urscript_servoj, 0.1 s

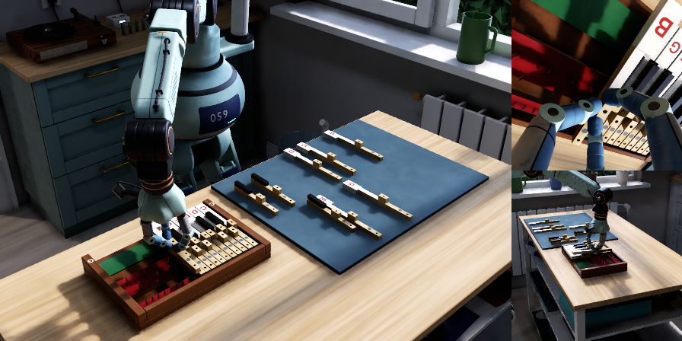R joints 43 70 42 6 72 -134, 479 -453 83, -7 10 -99, 3 99 10, 10, tips 0 -2 144, 16 6 146, -17 8 146. Torso joints 307. Base. Camera 1322 -957 837, -64 56 -52, 66 75 -1
servoj([0.7518, 1.2144, 0.7257, 0.0978, 1.2495, -2.3362])
rq_move(238)
set_thumb([0.000, -0.002, 0.144])
set_index([0.016, 0.006, 0.146])
set_middle([-0.017, 0.008, 0.146])
set_torso([0.307])
set_base([0.000, 0.000, 0.0000])

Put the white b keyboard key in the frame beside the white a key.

servoj([0.7512, 1.2228, 0.7253, 0.0984, 1.2414, -2.3362])
rq_move(255)
set_thumb([0.000, -0.001, 0.143])
set_index([0.007, 0.004, 0.142])
set_middle([-0.007, 0.006, 0.142])
